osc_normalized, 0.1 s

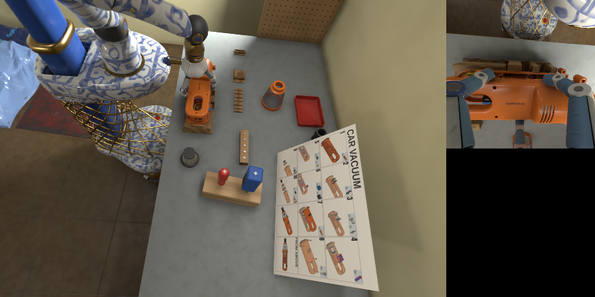R 352 -109 890, -5 7 -100, 44 90 4, 103, tips 0 -58 146, 39 28 146, -63 34 145. Base. Camera 433 -708 1582, 6 44 -90, 100 4 8

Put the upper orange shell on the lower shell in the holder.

[-0.004, 0.001, -0.022, -0.007, -0.030, -0.008, -0.24, 0.000, 0.000, 0.000, 0.000, 0.000, 0.000, 0.000, 0.000, 0.000, 0.000, 0.000, 0.000]
